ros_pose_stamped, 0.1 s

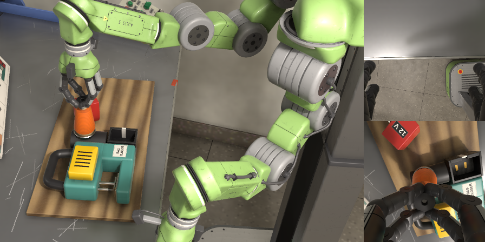R 572 51 177, 0 0 -100, -97 26 0, 0, tips 19 -7 145, 18 7 145, -18 7 145, -18 -7 145. L 340 449 87, 20 0 -98, -8 -100 -1, 126, tips 18 74 147, 18 -74 147, -18 -74 147, -18 74 147. Base. Camera 339 1061 1008, -2 -75 -66, -100 -3 6
right_pose: {position: {x: 0.5720, y: 0.0506, z: 0.1766}, orientation: {x: 0.608, y: -0.794, z: 0.000, w: 0.000}}
right_gripper: {position: 0.0000}
right_thumb: {thumb_x: 0.0192, thumb_y: -0.0069, thumb_z: 0.1454}
right_index: {index_x: 0.0184, index_y: 0.0073, index_z: 0.1451}
right_middle: {middle_x: -0.0184, middle_y: 0.0070, middle_z: 0.1448}
right_ring: {ring_x: -0.0184, ring_y: -0.0066, ring_z: 0.1452}
left_pose: {position: {x: 0.3397, y: 0.4489, z: 0.0869}, orientation: {x: -0.994, y: 0.040, z: -0.100, w: 0.003}}
left_gripper: {position: 0.1261}
left_thumb: {thumb_x: 0.0184, thumb_y: 0.0740, thumb_z: 0.1466}
left_index: {index_x: 0.0184, index_y: -0.0741, index_z: 0.1465}
left_middle: {middle_x: -0.0184, middle_y: -0.0741, middle_z: 0.1465}
left_ring: {ring_x: -0.0184, ring_y: 0.0741, ring_z: 0.1465}
base: {forward: 0.0000, left: 0.0000, turn_left: 0.000}

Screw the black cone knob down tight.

right_pose: {position: {x: 0.5726, y: 0.0497, z: 0.1757}, orientation: {x: 0.374, y: -0.928, z: 0.001, w: 0.001}}
right_gripper: {position: 0.0010}
right_thumb: {thumb_x: 0.0183, thumb_y: -0.0087, thumb_z: 0.1463}
right_index: {index_x: 0.0184, index_y: 0.0078, index_z: 0.1460}
right_middle: {middle_x: -0.0184, middle_y: 0.0090, middle_z: 0.1458}
right_ring: {ring_x: -0.0184, ring_y: -0.0085, ring_z: 0.1464}
left_pose: {position: {x: 0.3395, y: 0.4488, z: 0.0870}, orientation: {x: -0.994, y: 0.040, z: -0.100, w: 0.003}}
base: {forward: 0.0001, left: 0.0000, turn_left: 0.000}
